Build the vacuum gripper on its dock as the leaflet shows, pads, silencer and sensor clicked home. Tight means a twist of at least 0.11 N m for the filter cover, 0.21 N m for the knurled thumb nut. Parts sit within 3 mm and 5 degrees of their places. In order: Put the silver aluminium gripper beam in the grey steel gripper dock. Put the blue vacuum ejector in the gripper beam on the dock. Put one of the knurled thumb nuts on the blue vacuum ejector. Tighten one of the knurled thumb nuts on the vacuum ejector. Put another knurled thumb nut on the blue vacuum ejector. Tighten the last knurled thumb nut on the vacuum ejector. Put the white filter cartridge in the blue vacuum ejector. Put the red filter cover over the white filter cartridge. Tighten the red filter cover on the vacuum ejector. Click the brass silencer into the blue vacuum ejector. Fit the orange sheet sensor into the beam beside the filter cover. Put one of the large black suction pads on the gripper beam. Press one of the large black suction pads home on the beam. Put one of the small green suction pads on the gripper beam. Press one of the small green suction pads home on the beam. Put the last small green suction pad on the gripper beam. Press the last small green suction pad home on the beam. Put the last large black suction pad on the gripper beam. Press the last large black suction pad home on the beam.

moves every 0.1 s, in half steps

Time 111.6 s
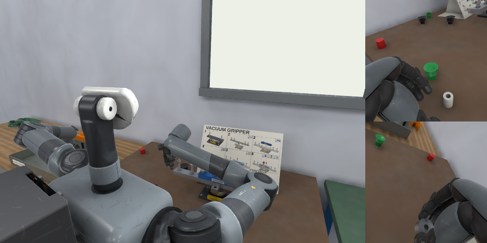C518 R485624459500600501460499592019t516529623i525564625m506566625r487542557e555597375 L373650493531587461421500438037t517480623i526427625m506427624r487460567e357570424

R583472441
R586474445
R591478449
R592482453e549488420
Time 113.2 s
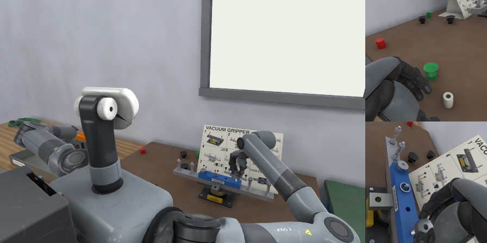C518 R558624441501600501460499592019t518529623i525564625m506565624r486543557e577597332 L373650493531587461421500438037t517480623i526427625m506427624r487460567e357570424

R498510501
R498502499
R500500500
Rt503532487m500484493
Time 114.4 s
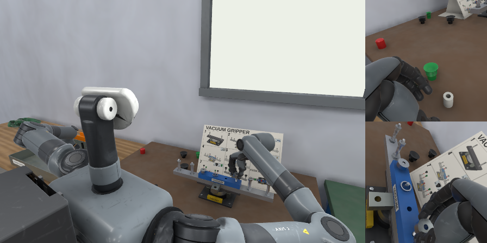C518 R558627442499600500460499592019t517529623i525564625m506565624r486543557e577598334 L373650493531587461421500438037t517480623i526427625m506427624r487460567e357570424

R499510498
R499510498
R500510500
R500510500
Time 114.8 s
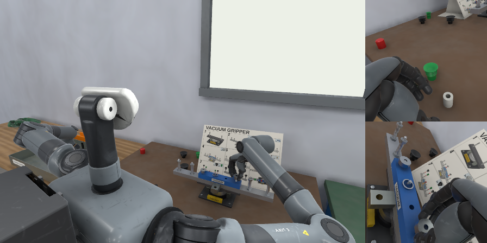C518 R558629442499600500460499592019t517529623i525564625m506565624r486543557e577599334 L373650493531587461421500438037t517480623i526427625m506427624r487460567e357570424

R500512500
R499512498
R499510498
hold
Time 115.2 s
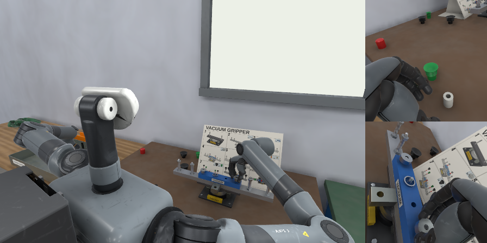C518 R558631442499600500460499592019t517529623i525564625m506565624r486543557e576600333 L373650493531587461421500438037t517480623i526427625m506427624r487460567e357570424

hold
R499500498
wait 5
R498500499498544501500
R499500498498588501500
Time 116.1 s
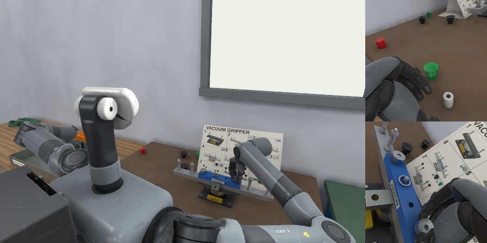C518 R558631442499600500472500596019t516529623i525564625m506566624r486543557e577600332 L373650493531587461421500438037t517480623i526427625m506427624r487460567e357570424

R499500498500604500500
R499500498500598500500t504524492i499486496m500487495
R499498498502562499500t501508498i500495499m500495499
Rt500499500i500501500m500501500
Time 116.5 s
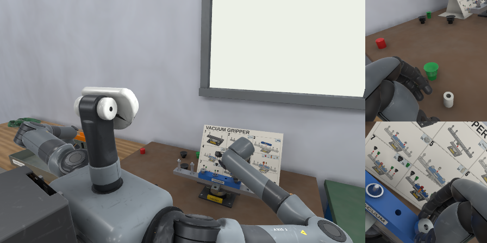C518 R558631443498600501536500593021t516528623i525565625m506567625r486543557e576601333 L373650493531587461421500438037t517480623i526427625m506427624r487460567e357570424

Rt500499500
Rt500498500i500501500m500501500
Rt500498500i500501500m500501500
Rt500494499i501505499m500504499r500499502
Rt501490500i501512499m500511499r500499505
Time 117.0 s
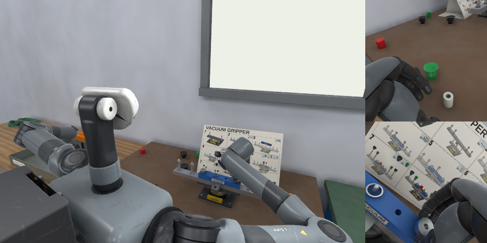C518 R558631442499600501536500593027t516525623i525568625m506570625r486543557e576601333 L373650493531587461421500438037t517480623i526427625m506427624r487460567e357570424

Ri501512499m500511499r500499505
Ri501506500m500505500r500499505
Ri500500501m500499500r500499505
Ri500498500r500499504
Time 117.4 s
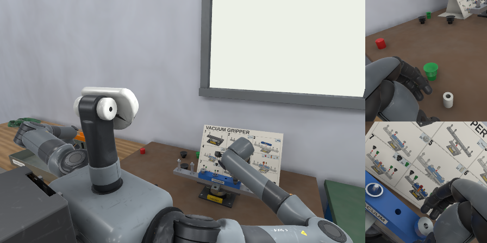C518 R558631442499600501536500593045t517517623i526578625m506578624r487541563e576601333 L373650493531587461421500438037t517480623i526427625m506427624r487460567e357570424

R501500502r500499503
R507502515498500501500
R508504527498500499500
R499502530t500501500
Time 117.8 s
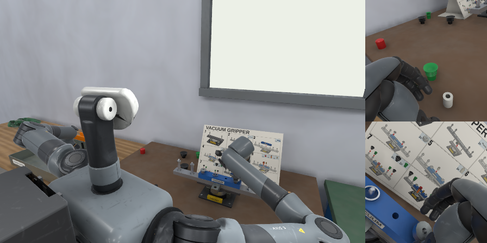C518 R559632445499600500536501593044t517516623i526577624m506577624r487540566e576601337 L373650493531587461421500438037t517480623i526427625m506427624r487460567e357570424

R487500525
R487500527
R497500530t501507500
R509500529t501508500
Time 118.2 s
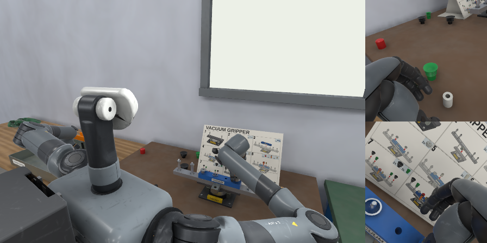C518 R557632450499600499536501593048t517512624i526577624m506577624r487540566e574602343 L373650492531587461421501438037t517480623i526427625m506427624r487460567e357570424

R522500523t500509500
R529500512t499508499
R534500502t498506499
R533500490t496502499
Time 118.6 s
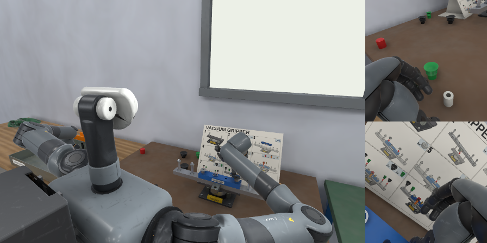C518 R560632454499600499536501593039t520521623i526577624m506577624r487540566e574602345 L373650493531587461421500438037t517480623i526427625m506427624r487460567e357570424

R529500479t495499500 L502498499
R518502471t495496501 L502498499
R509504466t496492501
R492504467t497489501
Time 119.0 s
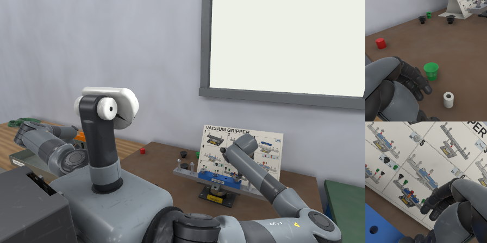C518 R565631450500600500537500593032t515528622i526577624m506577624r487540566e575601339 L373650493531587461421500438037t517480623i526427625m506427624r487460567e357570424

R479504473t499486501
R470502484t501487501 L498500499
R465500496t504490501
R467500508t506494501 L496502499
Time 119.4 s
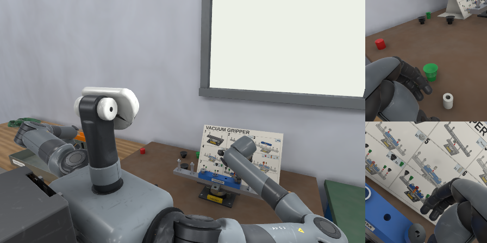C518 R561632446499600500537500593048t512512623i526577624m506577624r487540566e575602337 L374649493531587461421500439037t517480623i526427625m506427624r487460567e357570424

R472500519t506499501
R485500526t504502501
R498500528t503504500
R509500524t501505500 L502498501
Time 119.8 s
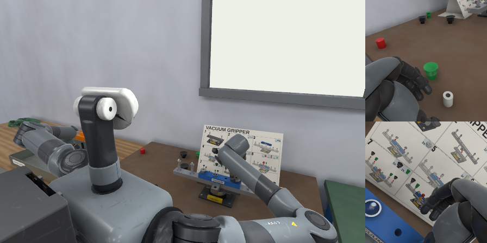C518 R557632450499600500536501593049t518511624i526577624m506577624r487540566e574603343 L373650493531587461421500438037t517480623i526427625m506427624r487460567e357570424

R517500520t499507499
R525500513t497507499 L502500499
R530502503
R533500490t495504500e507490483
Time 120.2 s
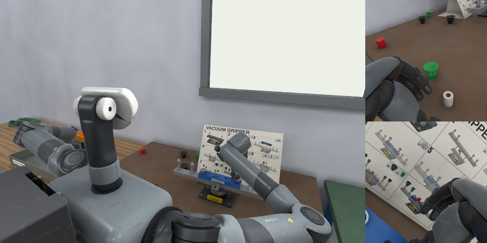C518 R561632455499600500537501593041t521519623i526577624m506577624r487540566e573602345 L373650493531587461421500438037t517480623i526427625m506427624r487460567e357570423

R531502478t494501500 L502498499
R522504468t493497500
R510504465t494493500
R494504466t496490501 L502498499
